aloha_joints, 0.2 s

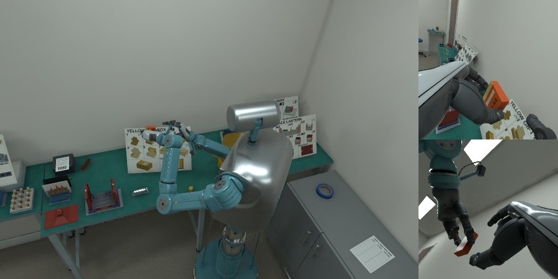R joints 12 8 -24 111 -1 14 19, 493 -39 480, 83 56 5, -2 -6 100, 47, tips 15 4 124, 15 89 125, 6 43 75. L joints 51 11 -41 115 5 -86 104, 548 15 487, 52 -68 -51, -82 -57 -7, 30, tips 15 -15 124, 15 -75 125, 6 -45 62. Torso joints 506. Base. Camera -155 912 1472, 28 -68 -68, -90 -43 6
[0.890, 0.200, -0.710, 2.005, 0.094, -1.502, 1.813, 0.32, 0.015, -0.015, 0.124, 0.015, -0.075, 0.125, 0.006, -0.045, 0.062, 0.206, 0.143, -0.410, 1.933, -0.018, 0.238, 0.340, 0.49, 0.015, 0.004, 0.124, 0.015, 0.089, 0.125, 0.006, 0.043, 0.075, 0.506, 0.000, 0.000, 0.000]

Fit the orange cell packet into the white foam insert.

[0.890, 0.200, -0.710, 2.006, 0.095, -1.502, 1.813, 0.16, 0.017, -0.041, 0.118, 0.019, -0.049, 0.118, 0.006, -0.045, 0.062, 0.214, 0.124, -0.420, 1.915, -0.021, 0.259, 0.334, 0.49, 0.015, 0.004, 0.124, 0.015, 0.089, 0.125, 0.006, 0.043, 0.075, 0.506, 0.000, 0.000, 0.000]
